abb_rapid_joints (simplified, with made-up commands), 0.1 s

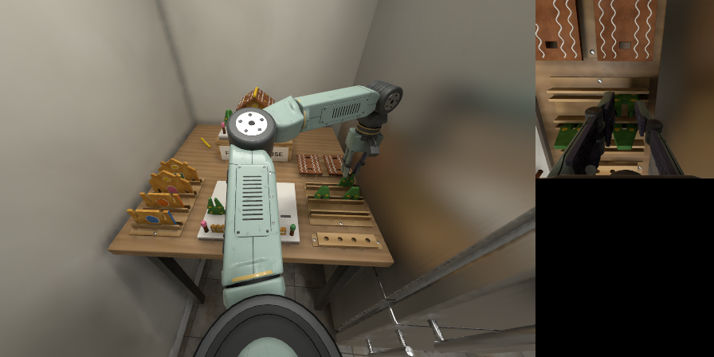R joints -12 110 90 81 70 93 113, 719 -292 97, 0 0 -100, -4 -100 0, 27. Torso joints 618. Base. Head 0 43. Camera 239 0 503, 73 0 -68, 0 -100 0
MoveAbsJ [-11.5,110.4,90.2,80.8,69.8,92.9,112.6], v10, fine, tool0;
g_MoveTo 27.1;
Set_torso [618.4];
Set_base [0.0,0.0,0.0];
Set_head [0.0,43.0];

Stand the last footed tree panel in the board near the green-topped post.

MoveAbsJ [-11.5,110.8,89.9,80.4,69.5,93.5,112.8], v20, fine, tool0;
g_MoveTo 20.6;
Set_base [0.1,0.0,0.0];
